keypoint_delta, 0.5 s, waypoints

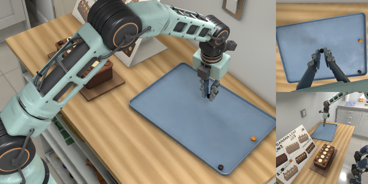R 231 969 922, 10 99 11, 79 -1 -61, 15. Base. Camera 1066, 0 72 69, 100 0 0

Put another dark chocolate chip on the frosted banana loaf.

R310468550488501493490501516 B500500500
